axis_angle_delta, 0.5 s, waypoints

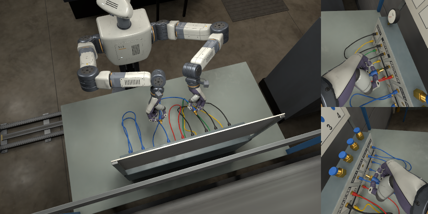R 616 54 268, 62 38 -69, 8 -90 -43, 4, tips 20 33 107, 18 57 109, 6 45 62, -10 44 56, -22 42 51. L 618 225 269, 59 -53 -61, -13 -81 58, 4, tips 17 -32 107, 18 -57 108, 6 -45 63, -11 -44 55, -22 -42 50. Base. Camera 981 -85 1350, -37 13 -92, 28 96 2

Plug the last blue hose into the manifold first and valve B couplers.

right position: -0.1 -0.4 0.1; rotation: 0.97 -0.06 0.22 0.3; gripper: 0.0; thumb: 0.0 0.7 -0.4; index: 0.2 -1.3 -0.8; middle: 0.0 -0.1 -0.1; ring: 0.0 0.0 0.0; little: 0.0 0.0 0.0
left position: -0.1 -0.4 0.1; rotation: 0.99 -0.11 0.12 0.3; gripper: 0.0; thumb: 0.1 -0.7 -0.4; index: 0.3 1.3 -0.8; middle: 0.0 0.0 0.0; ring: 0.1 0.1 0.0; little: 0.0 0.0 0.0
base: 0.0 -0.2 0.0
